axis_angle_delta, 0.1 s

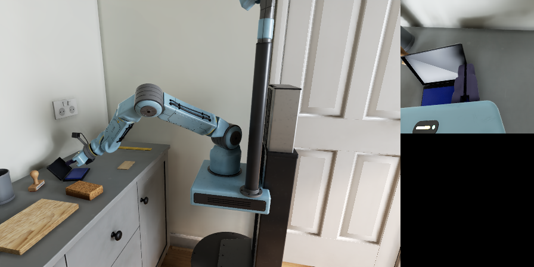R 724 217 838, 82 33 -46, 36 -93 -1, 2. Base. Camera 0 1010 1237, 17 -95 -27, -98 -18 2

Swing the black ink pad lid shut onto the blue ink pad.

position: -0.3 -0.1 0.0; rotation: 0.33 -0.94 0.00 7.9; gripper: 0.0
